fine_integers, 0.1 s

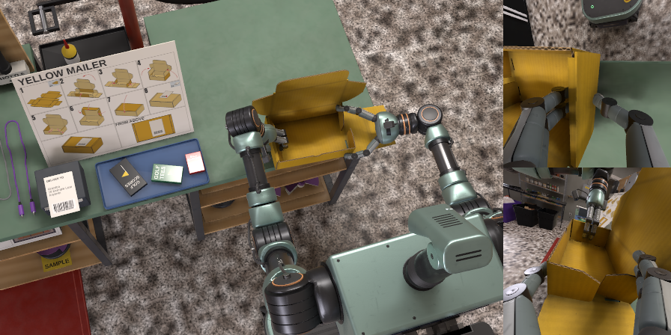R 524 -103 895, 16 97 -18, 94 -9 32, 120, tips 0 -61 145, 12 74 146, -12 79 146. L 553 100 870, -3 -40 -92, 7 92 -40, 18, tips 0 16 143, 12 -20 146, -12 -20 146. Base. Camera -61 409 2583, 31 -13 -94, -28 -96 4
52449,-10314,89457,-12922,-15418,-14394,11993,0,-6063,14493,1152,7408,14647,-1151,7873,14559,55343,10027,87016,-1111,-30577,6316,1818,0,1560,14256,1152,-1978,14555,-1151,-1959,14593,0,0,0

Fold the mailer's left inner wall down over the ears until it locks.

52438,-10324,89026,-13101,-15236,-14161,11626,0,-5945,14518,1151,7441,14634,-1151,7304,14816,55436,10490,87290,-1101,-30009,8543,109,0,214,13763,1151,-360,14006,-1152,-363,14026,-4,-12,-2
